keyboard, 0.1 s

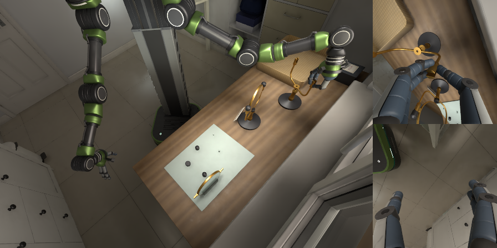R -579 955 370, 0 100 0, -11 0 -99, 126, tips 0 -75 146, 12 74 147, -12 74 147. L 533 702 637, -3 97 23, 9 23 -97, 3, tips 0 10 143, 12 -9 146, -12 -11 146. Base. Camera 946, -11 83 54, 99 13 0

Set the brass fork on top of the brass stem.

L> x3 thumb 0 1 1
